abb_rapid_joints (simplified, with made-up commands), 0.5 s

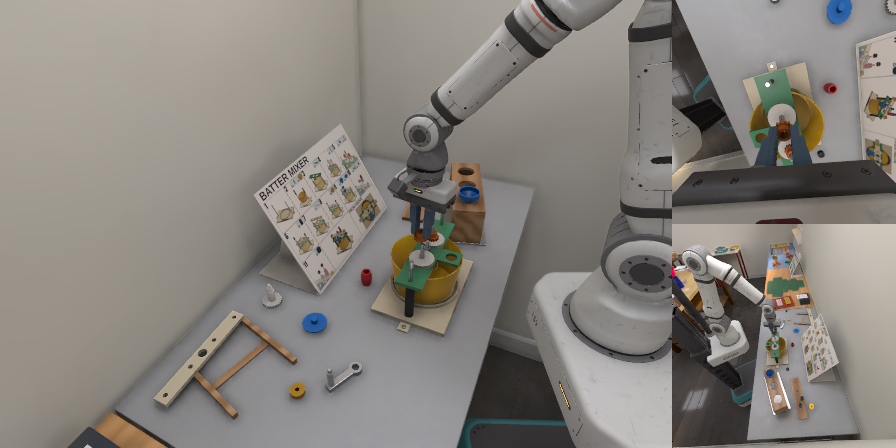R joints 30 9 132 0 39 -86, 375 -182 201, 0 0 -100, 82 -57 0, 16. Torso joints 527. Base. Camera 468 514 741, 9 -80 -60, -100 -7 -7
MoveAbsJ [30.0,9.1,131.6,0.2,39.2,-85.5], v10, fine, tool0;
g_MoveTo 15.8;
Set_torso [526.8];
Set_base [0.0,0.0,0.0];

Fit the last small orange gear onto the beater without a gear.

MoveAbsJ [30.4,9.8,132.9,-0.2,37.2,-86.3], v30, fine, tool0;
g_MoveTo 0.0;
